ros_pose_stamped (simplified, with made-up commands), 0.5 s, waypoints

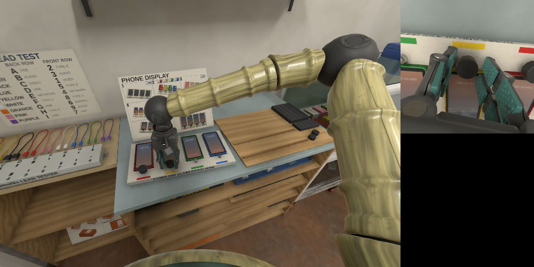R 542 122 903, 0 0 -100, -4 100 0, 41. Base. Camera 135 0 1390, 76 0 -65, 1 -100 0
pose: {position: {x: 0.5415, y: 0.1224, z: 0.9033}, orientation: {x: -0.020, y: 1.000, z: 0.000, w: 0.001}}
gripper: {position: 0.0411}
base: {forward: 0.0000, left: 0.0000, turn_left: 0.000}

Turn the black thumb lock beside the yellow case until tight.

pose: {position: {x: 0.5409, y: 0.1224, z: 0.9030}, orientation: {x: -0.514, y: 0.858, z: 0.000, w: 0.001}}
base: {forward: -0.0001, left: 0.0001, turn_left: 0.000}
